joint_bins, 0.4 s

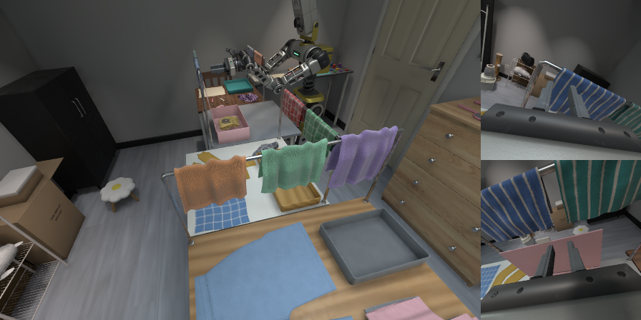R joints 58 -11 -29 75 -10 -70 33, 680 8 1183, 92 9 -39, 6 -100 -7, 25. L joints 58 -11 21 81 5 -50 -11, 726 250 1271, 100 -5 -3, -3 -96 26, 30. Torso joints 486. Base. Camera 802 1453 1583, -12 -76 -64, -98 21 -6

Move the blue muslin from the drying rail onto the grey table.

137 123 132 110 108 172 153 59 128 128 128 128 128 128 128 69 128 128 128 128
